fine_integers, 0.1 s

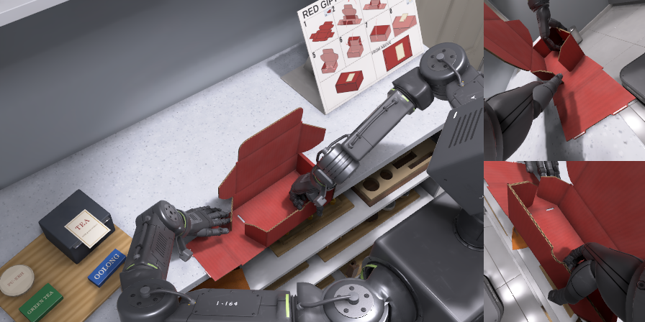R 419 -40 869, -26 -8 -96, 91 31 -27, 41, tips 13 8 105, 18 59 104, 4 64 103, -11 65 102, -23 67 92. L 495 220 861, 0 3 -100, -13 99 3, 23, tips 46 -87 62, 20 -119 84, 4 -128 86, -15 -122 82, -34 -103 72. Base. Camera -92 536 2021, 49 -36 -79, -59 -81 1
41851,-4004,86885,-17272,-24035,3269,4121,1305,780,10453,1760,5930,10410,371,6392,10339,-1080,6504,10237,-2297,6712,9212,49478,22034,86110,-2046,31290,399,2349,4613,-8743,6213,1972,-11871,8382,377,-12834,8592,-1474,-12155,8209,-3361,-10274,7245,0,0,0

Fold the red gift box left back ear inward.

41913,-4212,86219,-17255,-23986,3382,4947,1299,842,10463,1763,7043,10579,365,7024,10543,-1085,6514,10240,-2297,6717,9210,46562,20650,85634,-1985,31342,-280,2424,4616,-8741,6212,2372,-12071,7982,384,-12839,8586,-1467,-12157,8205,-3361,-10374,7045,-2,3,4
